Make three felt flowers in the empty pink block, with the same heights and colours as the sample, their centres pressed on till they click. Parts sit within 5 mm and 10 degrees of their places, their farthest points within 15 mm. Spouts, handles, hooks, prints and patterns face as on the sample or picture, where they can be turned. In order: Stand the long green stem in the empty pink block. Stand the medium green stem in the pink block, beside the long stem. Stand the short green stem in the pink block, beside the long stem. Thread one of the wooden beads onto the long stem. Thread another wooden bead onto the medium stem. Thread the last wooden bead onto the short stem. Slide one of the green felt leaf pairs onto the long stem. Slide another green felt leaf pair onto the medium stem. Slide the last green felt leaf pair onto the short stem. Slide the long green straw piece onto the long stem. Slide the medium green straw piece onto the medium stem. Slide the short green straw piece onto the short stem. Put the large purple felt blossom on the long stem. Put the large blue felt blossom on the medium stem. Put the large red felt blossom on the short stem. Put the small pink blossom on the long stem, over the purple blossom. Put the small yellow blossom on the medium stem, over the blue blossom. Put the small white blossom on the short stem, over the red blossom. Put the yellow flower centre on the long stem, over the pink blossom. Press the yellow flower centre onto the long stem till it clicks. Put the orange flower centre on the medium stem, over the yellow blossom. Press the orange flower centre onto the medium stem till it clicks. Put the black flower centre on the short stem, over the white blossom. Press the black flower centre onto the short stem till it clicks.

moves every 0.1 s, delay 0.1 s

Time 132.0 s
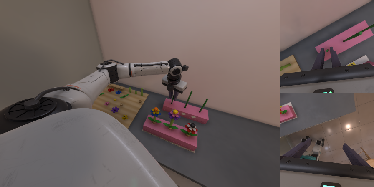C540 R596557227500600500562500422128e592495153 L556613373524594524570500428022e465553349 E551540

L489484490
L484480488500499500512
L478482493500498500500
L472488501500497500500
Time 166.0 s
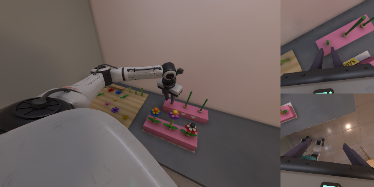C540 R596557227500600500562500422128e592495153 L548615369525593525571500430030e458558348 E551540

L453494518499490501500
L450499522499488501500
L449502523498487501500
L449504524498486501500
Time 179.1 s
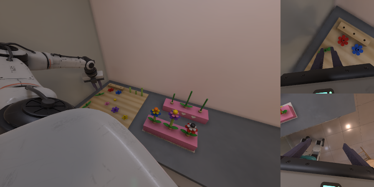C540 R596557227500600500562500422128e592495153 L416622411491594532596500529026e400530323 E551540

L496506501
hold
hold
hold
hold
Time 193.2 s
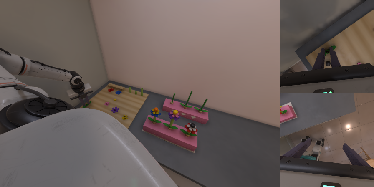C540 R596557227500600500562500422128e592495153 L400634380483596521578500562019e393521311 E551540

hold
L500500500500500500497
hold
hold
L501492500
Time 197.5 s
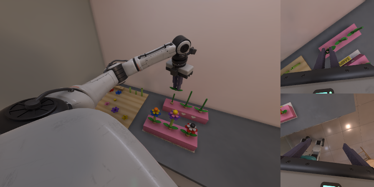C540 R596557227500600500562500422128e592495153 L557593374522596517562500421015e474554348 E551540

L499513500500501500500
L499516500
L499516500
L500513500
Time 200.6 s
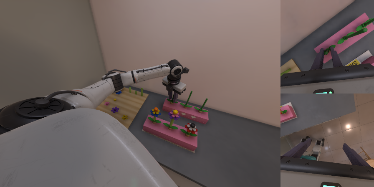C540 R596557227500600500562500422128e592495153 L556617373522596517561500421027e469564346 E551540

L481480492499498500505
L475480502500496500500
L469483513500494499500
L463488523500492499500
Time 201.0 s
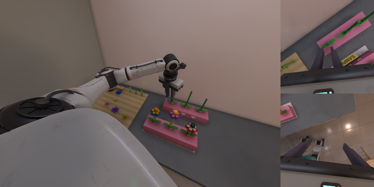C540 R596557227500600500562500422128e592495153 L548609371522596518563500423031e461561348 E551540

L459493529501490499500
L459498531501489499500
L459502531501489499500
L458505530501488499500
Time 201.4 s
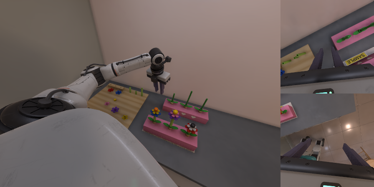C540 R596557227500600500562500422128e592495153 L531605382521595522574500432032e446558347 E551540

L458507529502489499500
L460509528502490499500
L464508525501491499500
L470508520501494500500
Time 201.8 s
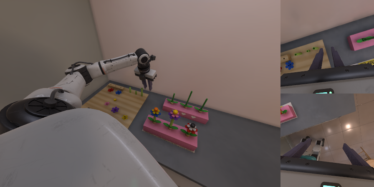C540 R596557227500600500562500422128e592495153 L513608395519594527584500445032e433554345 E551540

L479508514501496500500
L487506510
L493504506500499500500
hold
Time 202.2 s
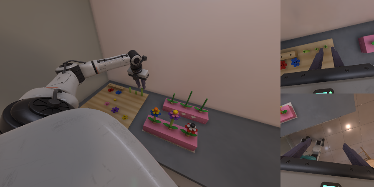C540 R596557227500600500562500422128e592495153 L503611402517594530587499451032e428552343 E551540

hold
hold
hold
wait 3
L501506501
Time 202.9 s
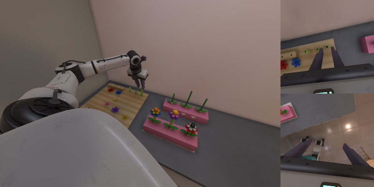C540 R596557227500600500562500422128e592495153 L502612403517594529587499451032e427552343 E551540

L502512503e502499501
L502517505e503501501
L503518507501500500500e506508501
L503518505e506509501
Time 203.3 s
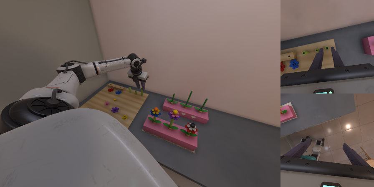C540 R596557227500600500562500422128e592495153 L503617404517594530587499451032e428552343 E551540

L503514504500500500497e505505501
L502509504
L501506502
L500504501500500500497
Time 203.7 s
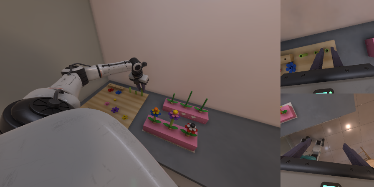C540 R596557227500600500562500422128e592495153 L504623406517594530587500451029e431555344 E551540

hold
L500500500501500500497
hold
L500500500500500500497
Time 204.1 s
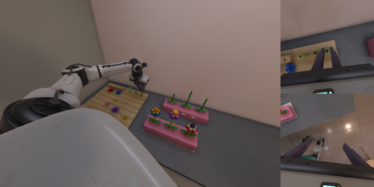C540 R596557227500600500562500422128e592495153 L504624406517594530587500451023e431556344 E551540

hold
L500500500500500500497
hold
L500500500500500500497
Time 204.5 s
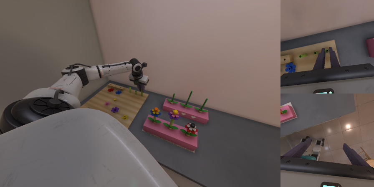C540 R596557227500600500562500422128e592495153 L504624406517594530587500451017e431556344 E551540

hold
L500500500500500500497
hold
L500499500
L500493500
L501486500
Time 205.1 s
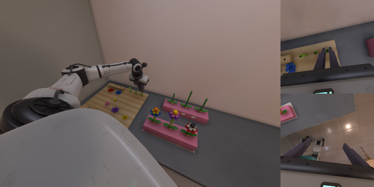C540 R596557227500600500562500422128e592495153 L504623406517594530587500451014e431556344 E551540

L504478497
L510472494500501500500
L520468488500503500500
L530466483500505500500
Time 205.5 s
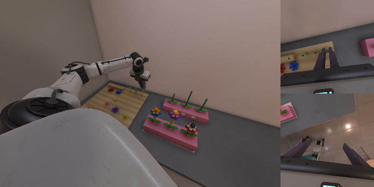C540 R596557227500600500562500422128e592495153 L507613404517594530587500451014e431554344 E551540

L536467479500506500500
L539470477499506500500
L540472476499506500500
L541473477500507500500
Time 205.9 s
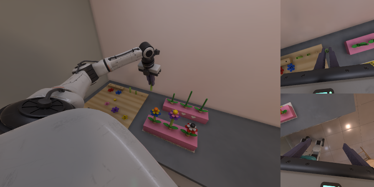C540 R596557227500600500562500422128e592495153 L523599395520594528582500443014e441554347 E551540

L542475476500507500500
L542476475500507500500
L542477475500508500500e537492502
L542477476500508500500e538490500
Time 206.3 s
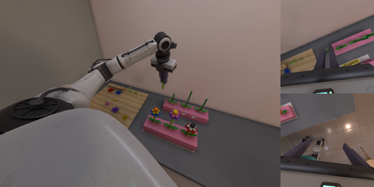C540 R596557227500600500562500422128e592495153 L541588384523594526576500435014e457554349 E551540

L543478476500507500500e540489498
L543479475500507500500
L542479475500506499500
L541480476501505499500
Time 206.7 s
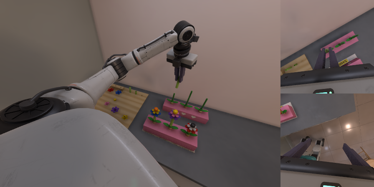C540 R596556227500600500562500422128e592495153 L560578373525594523568500427014e474549348 E551540

L536484479501504500500
L530488483500503500500
L521492488500502499500
L513496492
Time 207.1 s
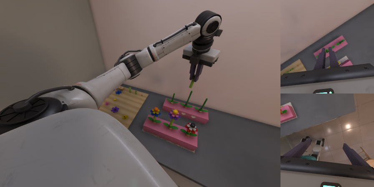C540 R596556227500600500562500422128e591494153 L574572365526594522564500423014e490544344 E551540

hold
L502501499
hold
hold
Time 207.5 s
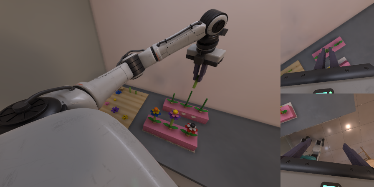C540 R596556227500600500562500422128e592495153 L577571363527594522564500423014e492543343 E551540

hold
hold
hold
L499499501
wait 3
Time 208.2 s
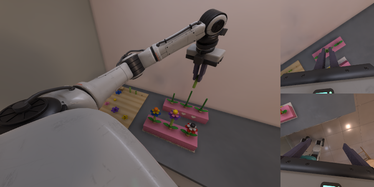C540 R596556227500600500562500422128e592495153 L577571364527594522564500423014e492543343 E551540

L499506500
L499512500
L499515500499500501500
L500513500
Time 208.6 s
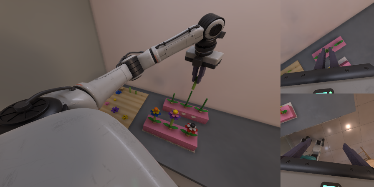C540 R596556227500600500562500422128e592495153 L576574364527594522564500423014e491545343 E551540

L500511499
L500509499
L500513500
L500520500
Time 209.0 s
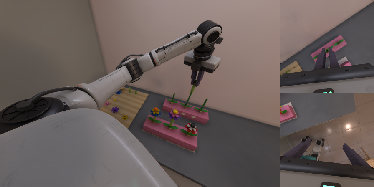C540 R596556227500600500562500422128e592495153 L576579363526594522564500423014e491547343 E551540

L500528500
L500533500
L500535501e492515500
L500534500e492513500
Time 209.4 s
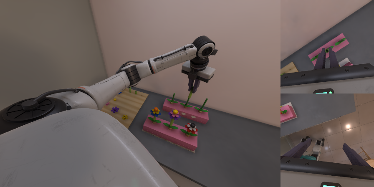C540 R596556227500600500562500422128e592495153 L576592363526594522564500423014e489553343 E551540

L500529499
L500523500
L500516500
L499510500
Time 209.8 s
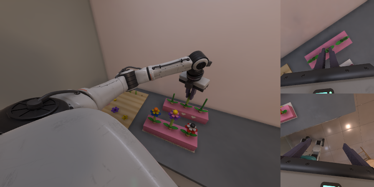C540 R596557227500600500562500422128e592495153 L576604363526594521564500423014e486559343 E551540

L500505500
hold
L500500500
hold
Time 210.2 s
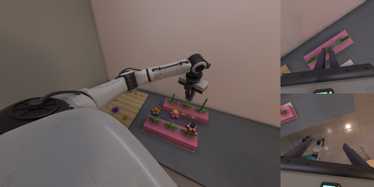C540 R596557227500600500562500422128e592495153 L576606363526594522564500423014e486560343 E551540

L500500500500500500510
hold
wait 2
L499499500
L496495497
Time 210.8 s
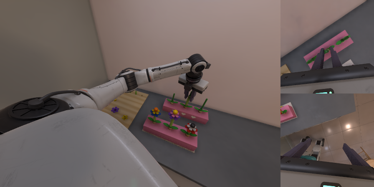C540 R596557227500600500562500422128e592495153 L576606363526594522564500423024e486560343 E551540

L492490494
L488484490
L484481489500500500507
L477483498500499500500
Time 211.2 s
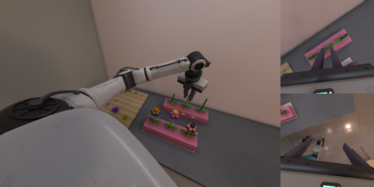C540 R596557227500600500562500422128e592495153 L573602361527594522564500423024e483560344 E551540

L470488508500497500500
L461493518500495500500
L456497525499494500500
L453500528499493501500
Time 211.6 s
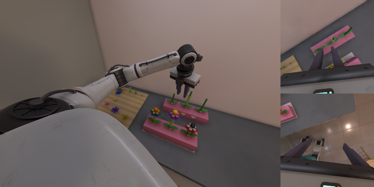C540 R596557227500600500562500422128e592495153 L560596364526594524567500426031e472558347 E551540

L453502529500492501500e458495503
L454505528500491500500e458493501
L454505529500491500500
L454507529500491500500
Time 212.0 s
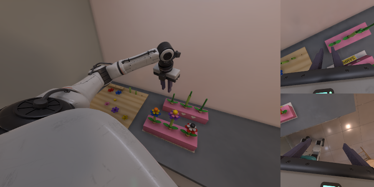C540 R596557227500600500562500422128e592495153 L540597376523594526575500434031e453557348 E551540

L454508528500491500500
L454509527500490500500
L454510528500490501500
L454512528500490501500
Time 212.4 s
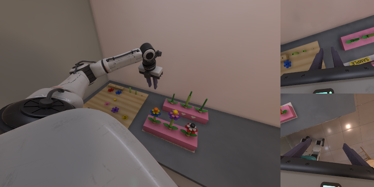C540 R596557227500600500562500422128e592495153 L520600388520594529584499445031e437554346 E551540

L454513527500491500500
L454514527500492500500
L455515527500492500500
L457517525500492500500
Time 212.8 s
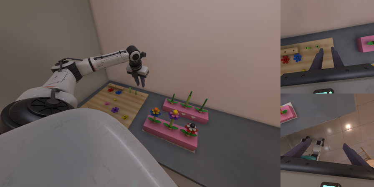C540 R596557227500600500562500422128e592495153 L500606400515594531590500457031e424549342 E551540

L459519524500493500500
L466519521500495500500
L475518517500497501500
L485515511501498501500
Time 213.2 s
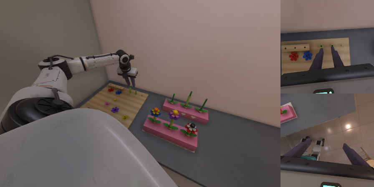C540 R596557227500600500562500422128e592495153 L482614411513594532594499466031e418545339 E551540

L494512506
L498506503500499500500
hold
hold
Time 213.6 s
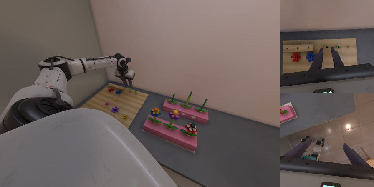C540 R596557227500600500562500422128e592495153 L478619414511594532595500468031e418546339 E551540

hold
hold
L500505502
L500511503
L501516505
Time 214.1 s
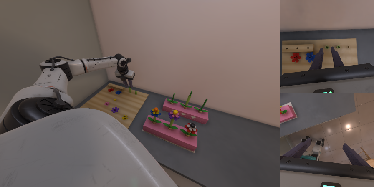C540 R596557227500600500562500422128e592495153 L478620415511594532595500469031e419547339 E551540

L502518506501500500500
L502517506
L502514505500500500497
L501510503
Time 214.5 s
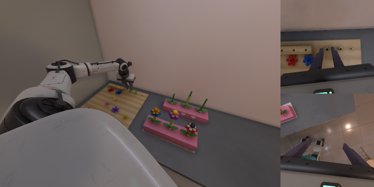C540 R596557227500600500562500422128e592495153 L479627417511594533595500469031e421550340 E551540

L501506502
hold
hold
L500500500501500500497
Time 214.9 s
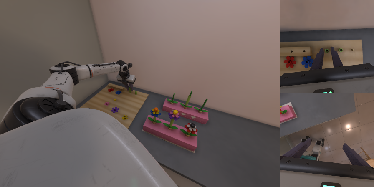C540 R596557227500600500562500422128e592495153 L479630418511594533595500468028e423552341 E551540

hold
L499500500500500500497
hold
L500500501500500500497
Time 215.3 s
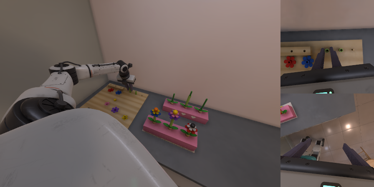C540 R596557227500600500562500422128e592495153 L479630418511594533595500469022e422552341 E551540

hold
L501500500500500500497
hold
L500500500500500500497
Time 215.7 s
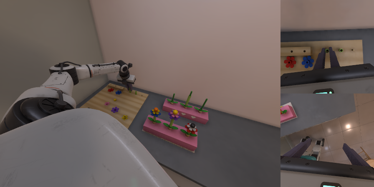C540 R596557227500600500562500422128e592495153 L479630418511594533595500469016e423552341 E551540

L500496500
L500489500500500500497
L503479498
L509469495500501500500
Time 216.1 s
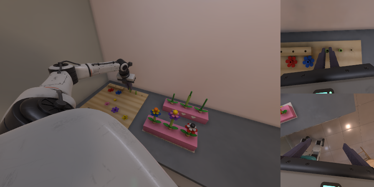C540 R596557227500600500562500422128e592495153 L479626418511594533595500469014e422551341 E551540

L518463490500502500500
L528463484500503500500
L536466480499504500500e513500507
L540469479499505500500
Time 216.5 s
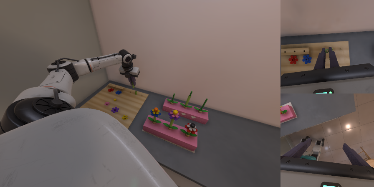C540 R596557227500600500562500422128e592495153 L489611412512594533594500465014e423549341 E551540

L542472478500505500500
L543476477500505500500
L544477477500506500500
L545478476500506500500
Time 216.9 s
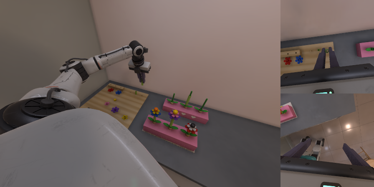C540 R596557227500600500562500422128e592495153 L507599403515594532591500458014e432551345 E551540

L545479475500506500500
L546480475500506500500
L546481476499506500500
L546483476500506500500e538497504
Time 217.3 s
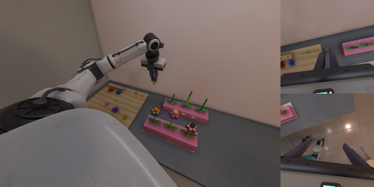C540 R596557227500600500562500422128e592495153 L527590392517594530587500450014e447553348 E551540

L546484475500506500500e539495502
L546484475500507500500e541494500
L547485475500507500500
L548487475500506499500
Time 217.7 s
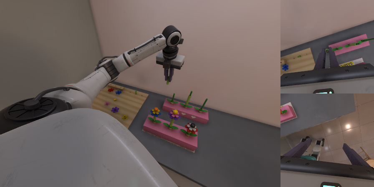C540 R596557227500600500562500422128e592495153 L547582381520594528581500442014e465551349 E551540

L548488474500506499500
L547490474500506499500
L547491474500505500500
L548493474500505500500
